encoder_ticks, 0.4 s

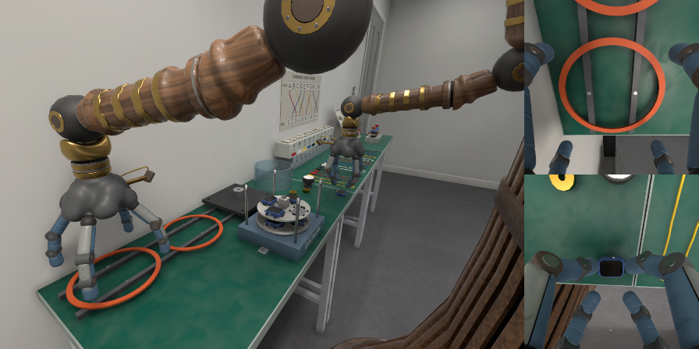R joints -29 -23 34 99 13 -80 127, 366 -373 862, 0 0 -100, -66 -75 0, 54, tips 0 -36 179, 37 0 179, 0 37 179, -36 -1 179. L joints 9 19 5 59 -2 -78 32, 653 368 869, 0 0 -100, -70 -71 0, 190, tips 0 104 179, 105 0 179, 0 -105 179, -104 0 179. Torso joints 706. Camera 155 545 1205, 51 -79 -34, -84 -55 1
1714,1786,2432,3174,2191,1140,3494,54,0,-36,179,37,0,179,0,37,179,-36,-1,179,2153,2269,2106,2721,2026,1156,2408,190,0,104,179,105,0,179,0,-105,179,-104,0,179,706

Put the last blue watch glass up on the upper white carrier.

1715,1791,2430,3160,2189,1151,3492,54,0,-37,179,37,0,179,0,37,179,-36,-1,179,2153,2269,2106,2721,2026,1156,2408,189,0,104,179,105,0,179,0,-104,178,-105,0,179,706
